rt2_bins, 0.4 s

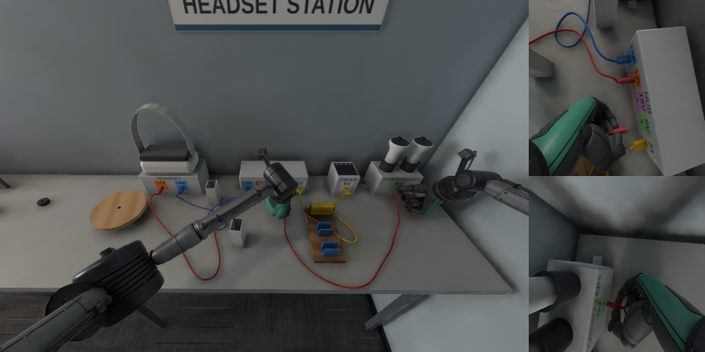R 598 -449 33, 60 60 -52, -3 -63 -77, 1, tips 17 34 106, 19 57 108, 7 44 68, -10 41 60, -21 40 55. L 570 -82 40, 54 -62 -57, 5 -65 76, 1, tips 17 -35 106, 18 -56 108, 7 -44 68, -10 -41 61, -21 -40 55. Base. Head 0 35. Camera 135 0 521, 75 0 -66, 0 -100 0

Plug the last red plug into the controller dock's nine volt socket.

0 137 130 129 128 128 128 255 129 135 124 129 122 124 128 128 125 128 129 126 127 129 126 128 128 128 128 128 128 254 128 128 128 128 128 128 128 128 128 128 128 128 128 128 128 128 128 128 128 128
